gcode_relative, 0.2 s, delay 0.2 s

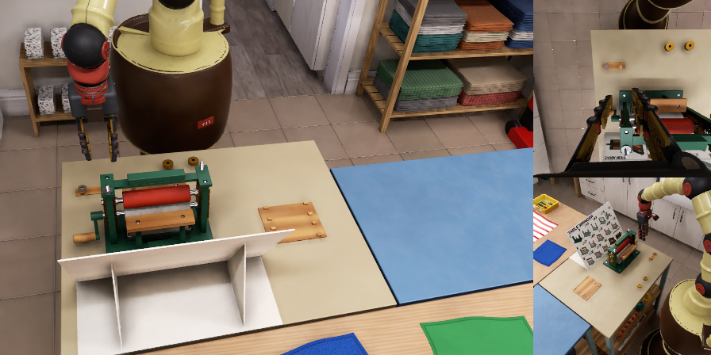R 393 -423 196, -7 3 -100, 36 93 1, 39. Base. Camera 1307 -782 1017, -53 51 -68, 62 78 11

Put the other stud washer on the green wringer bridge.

G91 G1 X-30.7 Y-2.6 Z-35.7 A-0.5 B-1.2 C0.8 S39.1
